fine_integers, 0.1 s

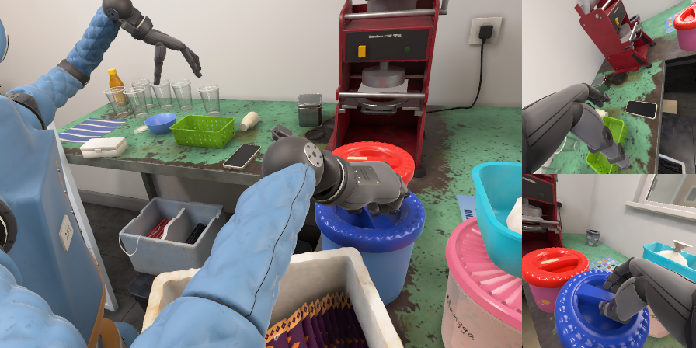R 639 -292 177, 28 33 -90, 94 -28 19, 26, tips 18 29 122, 26 71 124, 6 71 124, -13 40 65. L 485 358 283, 0 0 -100, -100 0 0, 96, tips 17 13 122, 29 -106 123, 6 -107 125, -18 -107 121. Camera 325 -661 531, 30 81 -51, 91 -40 -11
63861,-29159,17717,-23508,-18265,-6694,2559,1759,2864,12217,2572,7084,12393,560,7062,12372,-1315,4046,6532,48549,35814,28290,22207,-22183,-15,9600,1690,1268,12195,2906,-10599,12348,560,-10690,12459,-1799,-10703,12099

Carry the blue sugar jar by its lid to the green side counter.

63785,-29195,17144,-23518,-18261,-6692,2491,1696,2613,12291,2579,7070,12463,560,7142,12412,-1309,4050,6524,48542,35835,28290,22217,-22184,-5,9600,1690,1268,12195,2906,-10599,12348,560,-10690,12459,-1799,-10703,12099
